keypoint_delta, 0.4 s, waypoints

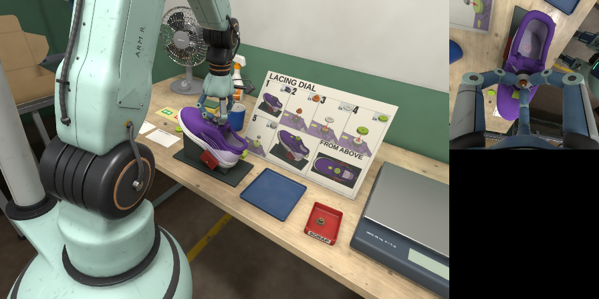R 1 396 693, 0 100 0, -69 0 -72, 23, tips 0 -21 132, 16 9 132, -17 10 132. Base. Camera 572, 3 59 81, 100 -6 0

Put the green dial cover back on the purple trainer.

R500500500515500516485500485t500490501i510506500m491506500
